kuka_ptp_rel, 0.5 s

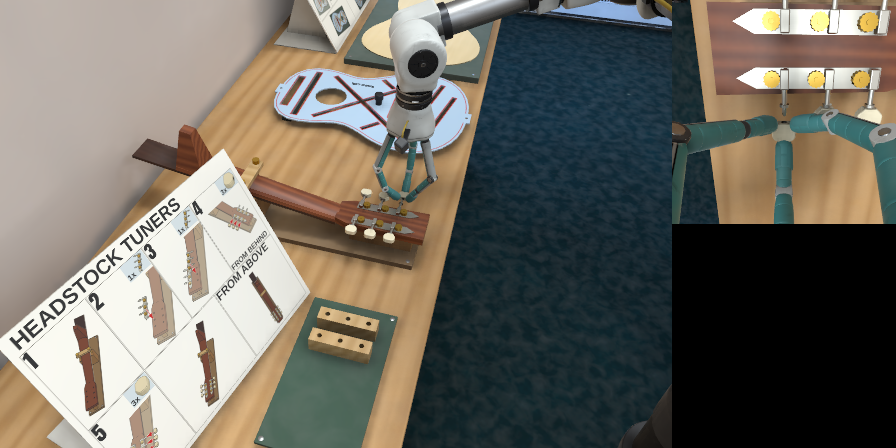R joints 93 67 -110 96 -91 73 -126, 483 -355 925, 0 0 -100, 91 -41 0, 13, tips 0 -13 199, 11 6 199, -11 6 199. Torso joints 441. Base. Camera 274 485 1668, 28 -67 -69, -92 -38 0

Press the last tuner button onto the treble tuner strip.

PTP_REL {A1 -0.19, A2 -0.40, A3 0.33, A4 0.58, A5 0.31, A6 -0.34, A7 0.86}
GRIP(0.0)
SET_index({index_x -1.1, index_y 1.3, index_z 0.0})
